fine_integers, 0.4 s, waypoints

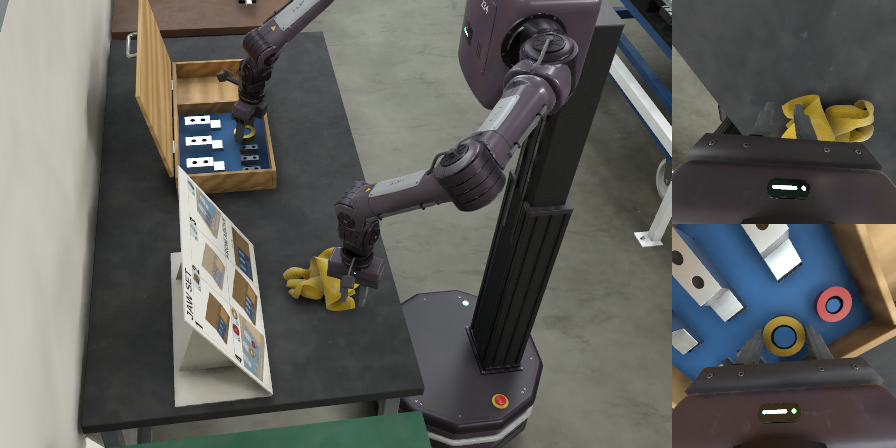R 602 -341 38, 15 -9 -98, -49 -87 0, 57. L 412 281 48, 0 0 -100, 89 -45 0, 29. Base. Camera 678 1366 1348, -14 -70 -70, -99 15 5
60210,-34091,3767,29800,-7881,2647,5720,41183,28095,4806,-26754,-16400,27,2871,0,0,0

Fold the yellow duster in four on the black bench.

60178,-34081,3559,29847,-7893,2651,4737,41108,27147,1454,-26775,-16413,-36,2871,-3,6,2
